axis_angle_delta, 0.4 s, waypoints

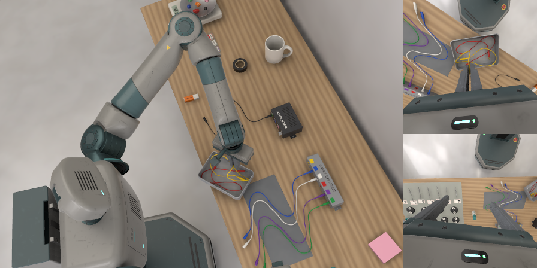R 497 -295 295, 0 0 -100, 0 100 0, 128. L 464 182 115, 0 1 -100, -74 68 0, 6. Camera 410 -358 1512, -3 44 -90, 98 -18 -12

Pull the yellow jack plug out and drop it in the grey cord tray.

right position: 0.0 0.0 0.0; rotation: -0.42 -0.84 -0.35 0.1
left position: -4.1 1.7 -7.6; rotation: -0.90 0.44 0.07 0.3; gripper: 0.0
